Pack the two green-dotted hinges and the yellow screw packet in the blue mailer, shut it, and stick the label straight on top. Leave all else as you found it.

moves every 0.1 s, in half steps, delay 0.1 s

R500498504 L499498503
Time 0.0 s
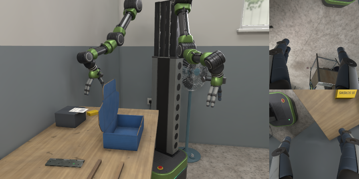C513 R434570561500600500436500423126t500425646i512574647m488574647e462485618 L609571501500600500564500577126t500575645i512426647m488426647e584505573

R507502486495492509500 L489510505483486501500
R516508461489482524500 L474528505456466504500
R533498440482466538500 L455534511443440505500
R549474437476456550500 L440524517445418509500
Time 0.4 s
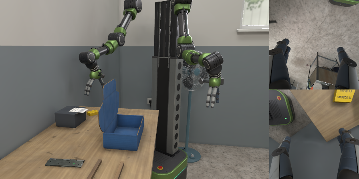C513 R436571555489599495443490418126t500425646i512574647m488574647e467486618 L605575501500598482551515585126t500575645i512426647m488426647e582507581

R564450446474450555500 L429508522459404511500
R570436455473448558500 L423496524470398515500
R570430461473450558500 L420486526479394518500
R569428463472450556500 L418478527486394519500
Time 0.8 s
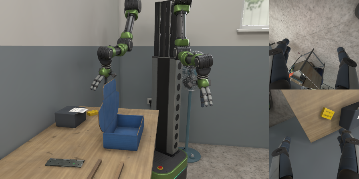C513 R444563546466591476472466410126t500425646i512574647m488574647e479495625 L595575503508593465504535594126t500575645i512426647m488426647e580509591

R555440472477462543500 L417472525494394520500
R533462486487476525500 L420468526499394522500
L420466526502394525500
L418464527505394526500
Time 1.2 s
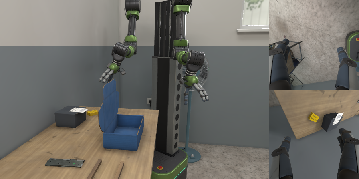C513 R453554541453578458500453412126t500425646i512574647m488574647e489501635 L581571507519593469446536576126t500575645i512426647m488426647e579510597

R499498503498500501500 L419462524507394527500
L420460526510394528500
L422458527513394529500
L422458527514396531500
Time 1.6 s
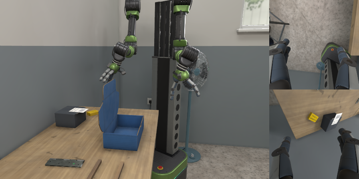C513 R453554541453577458501452412126t500425646i512574647m488574647e489502635 L566564512518598488405520523126t500575645i512426647m488426647e579510601

L424458526514396531500
L424458526514398533500
L440466522512418528500
L463478514508450518500
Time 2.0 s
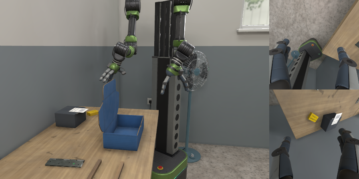C513 R453554541453577457501452412126t500425646i512574647m488574647e489502635 L555558516505600501404505473126t500575645i512426647m488426647e579510605

hold
hold
hold
hold
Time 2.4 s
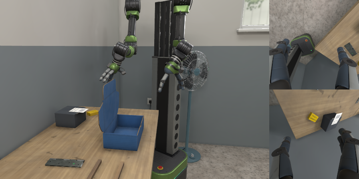C513 R453554541453577457501452412126t500425646i512574647m488574647e489502635 L551557517499600504409501459126t500575645i512426647m488426647e579510607

hold
hold
L501498506
R500498504
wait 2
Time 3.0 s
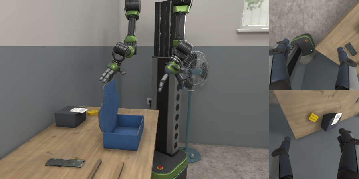C513 R453554541453577457501452412126t500425646i512574647m488574647e489502635 L551557517499600504409501459126t500575645i512426647m488426647e579510608

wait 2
B502503498
B506509495
B511515492
B515520489
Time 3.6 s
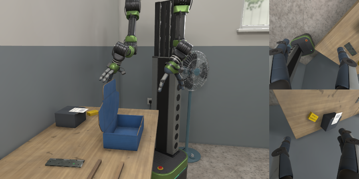C513 R452554541453577458500452412126t500425646i512574647m488574647e490502634 L551556516499600504409501459126t500575645i512426647m488426647e580510606

L502502495500500500500 B519526486
B523531483
R502500499 B526536480
L503500501 B529540478
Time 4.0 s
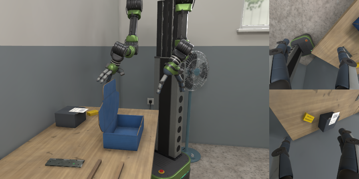C513 R451554532451577460497452412126t500425646i512574647m488574647e492502624 L548556503499600503407501463126t500575645i512426647m488426647e581510592

B533544475
B536547473
B538550472
B540553471
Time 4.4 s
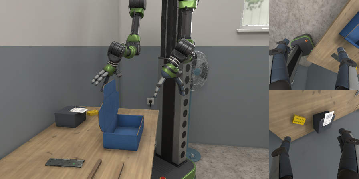C513 R447554517448577463490452413126t500425646i512574647m488574647e495502605 L542556481500600503405501470126t500575645i512426647m488426647e581510567

B542555469
B543557468
B543558467
B544558467
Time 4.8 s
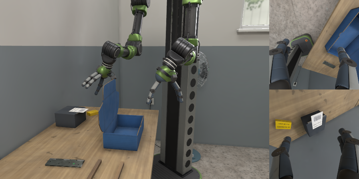C513 R441554497445577468482452414126t500425646i512574647m488574647e497502582 L533557453500600504402501479126t500575645i512426647m488426647e579510535

B544558467
B543557468
B542556469
B541554470
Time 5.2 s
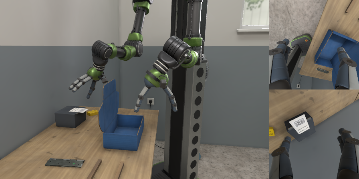C513 R433554478442577474474452416126t500425646i512574647m488574647e497502556 L520557424500600504401501489126t500575645i512426647m488426647e574510502

B539552471
B537549472
B534545474
B531542476
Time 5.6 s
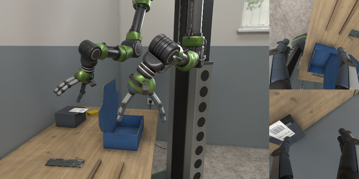C513 R423554459440577480466452419126t500425646i512574647m488574647e493502529 L504557398501600504400501498126t500575645i512426647m488426647e564510467

B528538479
B525533482
B521528484
B516523487
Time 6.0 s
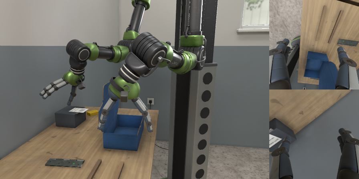C513 R416554449439577483461452421126t500425646i512574647m488574647e491502518 L493557383501600504400501504126t500575645i512426647m488426647e559510453

B512517490
B508511494
B504506497
hold
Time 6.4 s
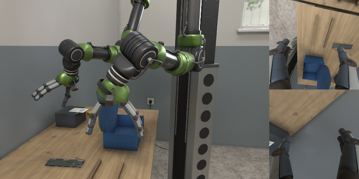C513 R412554444438577485459452422126t500425646i512574647m488574647e490502510 L487557376501600504400501507126t500575645i512426647m488426647e555510443

hold
hold
hold
hold
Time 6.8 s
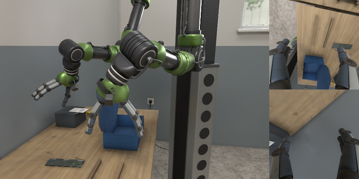C513 R412554445438577485459452422126t500425646i512574647m488574647e489502510 L487556376501600503400501507126t500575645i512426647m488426647e555510442

R525512537512480497500 L465520515
R552524574522460495500 L430538530502502499500
R572534606531444491500 L404552544
R578532614533438490500 L395554550
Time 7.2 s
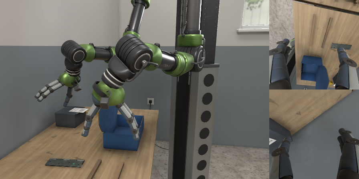C513 R415556449441579484466457416126t500425646i512574647m488574647e493504514 L483560377501600504400501507126t500575645i512426647m488426647e554510441

R578532614533438490500 L393556551
R577534613533438490500 L393558549
R578534610533438490500 L394558546
R578534610535436489500 L394560546
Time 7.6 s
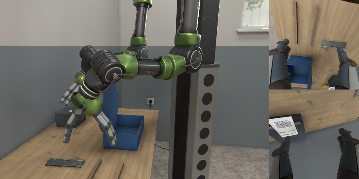C513 R428562467453586479497475403126t500425646i512574647m488574647e505509532 L465569385502600504400502508126t500575645i512426647m488426647e549510435

R580532609533436490500 L394558548499502503500
R580532609533434490500 L401554547
R582534608530434489500 L428536536
R585534605530432489500 L463518520498500501500
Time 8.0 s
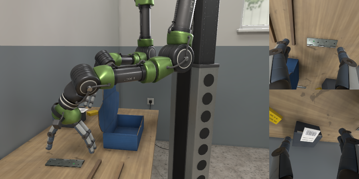C513 R442568485466592481533493406126t500425646i512574647m488574647e518509549 L447579393502600504400502509126t500575645i512426647m488426647e538509430

R589534601529430487500
R598534590529428487500
R608536573526426484500
R617536554524426481500
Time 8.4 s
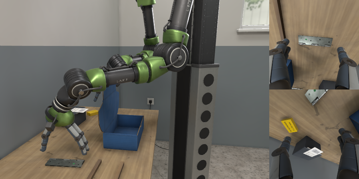C513 R459574504481597487571505430126t500425646i512574647m488574647e531503570 L442582395502600503400502509126t500575645i512426647m488426647e534508429

R624536534521424478500
R619534518518428477500
R587524510512448482500 L500498500
hold
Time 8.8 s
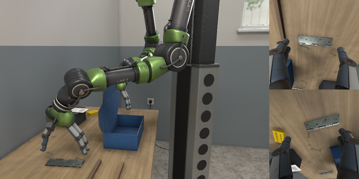C513 R477580510495600494593502463126t500425646i512574647m488574647e530499582 L442582395502600503400502509126t500575645i512426647m488426647e534508429

hold
R506500499
hold
hold
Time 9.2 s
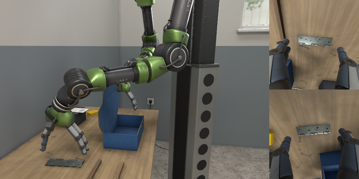C513 R483581510500600496597499474126t500425646i512574647m488574647e527498585 L442582395502600503400502509126t500575645i512426647m488426647e534508429

R502500499
hold
L502498499
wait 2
L498532501501498502500
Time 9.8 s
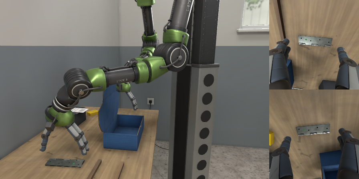C513 R483582510501600496597499474126t500425646i512574647m488574647e527498585 L442582395502600503400502509126t500575645i512426647m488426647e534508429

L496560502501496502500
L497566503
L499552503
L501534502
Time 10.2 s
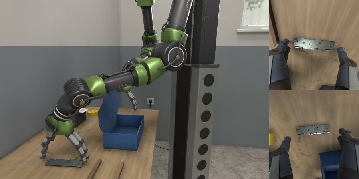C513 R483582510500600496597499474126t500425646i512574647m488574647e527498585 L441590395501600504400501507126t500575645i512426647m488426647e532507428

L503524501
L503514501
hold
hold
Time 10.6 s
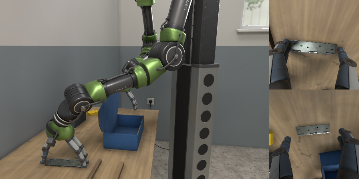C513 R483581510500600496597499474126t500425646i512574647m488574647e527498585 L441594395501600504400500507126t500575645i512425646m488426647e530507428

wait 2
Lt500491500i500509500m500509500
Lt500488500i500513500m500512500
Lt500487500i500513500m500512500
Lt500494501i500514501m500498500
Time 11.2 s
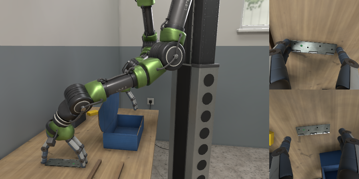C513 R483582510500600496596499474126t500425646i512574647m488574647e527498585 L441594395501600503400500507123t500570645i512430646m488431646e530507427

Lt500492503i500507503m500506502
Lt500481505i500515505m500517504
Lt500469504i500524505m500526504
Lt500466503i500528504m500528504
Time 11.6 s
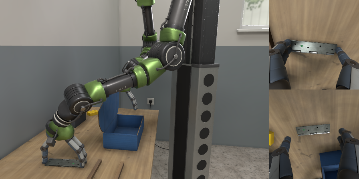C513 R483582510500600496596499474126t500425646i512574647m488574647e527498585 L441594395501600503400501507119t500568645i512432646m488432646e530507427

hold
Lm500529504
Lt500472503i500525504m500527504
Lt500480500i500518501m500520501
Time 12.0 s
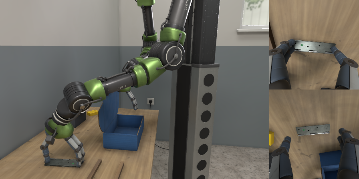C513 R483582510500600496597499474126t500425646i512574647m488574647e527498585 L440592395500600503400500507098t500556647i512441648m488440648e530507427

hold
Lt500479500i500519501m500519501
hold
Lt500477500i500521501m500520501
Lt500476500m500521501
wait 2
L508504503
L508490503
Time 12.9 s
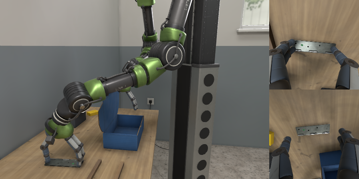C513 R483582510500600496597499474126t500425646i512574647m488574647e527498585 L440592395501600503400500507098t500556646i512441647m488441647e530507427

L508474503
L505456502
L503438501
L509424500500502500500
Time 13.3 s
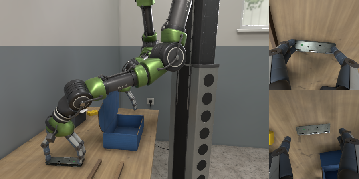C513 R483582510501600496596498474126t500425646i512574647m488574647e527498585 L441589395501600504400501507098t500556646i512441647m488441647e532507428

L539416494500516500500
L575414487500532500500
L602414484501546502500
L614412486502552504500
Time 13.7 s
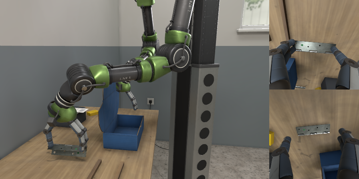C513 R483582510501600496597499474126t500425646i512574647m488574647e527498585 L446576395501600503401501514098t500556646i512441647m488441647e538509431

L618412486502554504500
L620414489500554504500
L619416494500558504500
L618420506500562504500
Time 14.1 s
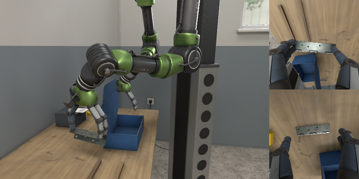C513 R483581510500600496597499474126t500425646i512574647m488574647e527498585 L465562392500600503410498543098t500556646i512441647m488441647e549510436

L608434532497568503500
L593456564494574501500
L569484599491578500500
L549508623491578500500
